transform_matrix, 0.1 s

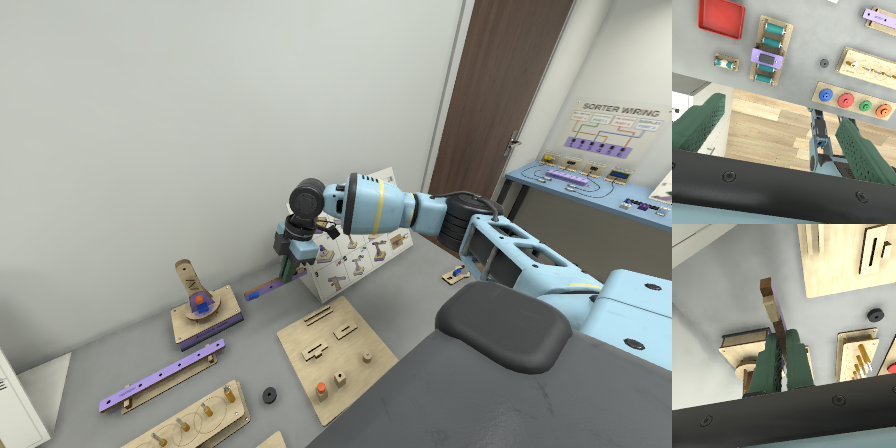R 512 -196 146, 8 34 -94, -100 4 -7, 7. L 373 400 418, 0 0 -100, 0 -100 0, 110. Base. Head -37 35. Camera 117 -53 578, 66 -49 -57, -60 -80 0
right matrix: -0.018 -0.997 0.076 0.512 -0.939 0.043 0.341 -0.196 -0.343 -0.066 -0.937 0.146; gripper: 0.007
left matrix: 1.000 -0.001 0.002 0.373 -0.001 -1.000 0.000 0.400 0.002 0.000 -1.000 0.418; gripper: 0.110
base: 0.000 0.000 0.000
head: -0.641 0.609

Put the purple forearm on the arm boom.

right matrix: -0.003 -0.993 0.117 0.540 -0.939 0.043 0.341 -0.159 -0.344 -0.109 -0.933 0.182; gripper: 0.000
left matrix: 1.000 -0.001 0.003 0.373 -0.001 -1.000 0.000 0.400 0.003 0.000 -1.000 0.418
